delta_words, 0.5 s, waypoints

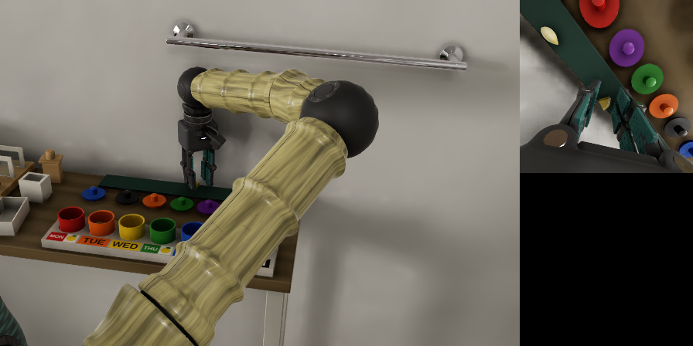R -115 670 1164, 0 100 4, -88 2 -47, 31. Camera 714, 2 49 87, 100 -5 0

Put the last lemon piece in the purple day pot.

R left 1 down 17 tipaway 0
